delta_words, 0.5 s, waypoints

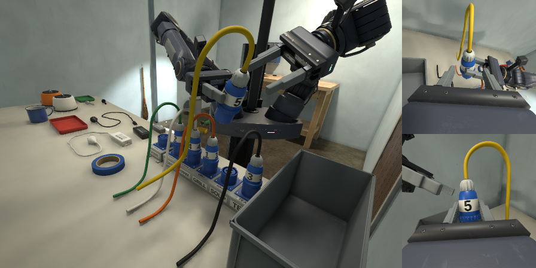R 69 87 397, 45 10 -89, -89 6 -44, 46. L 126 45 400, -86 48 -14, -39 -46 80, 66. Camera 432, 2 41 91, 100 -6 0

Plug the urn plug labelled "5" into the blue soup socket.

R right 1 up 1 near 1 tipaway 0 close 10 L left 55 down 32 near 12 tipleft 1
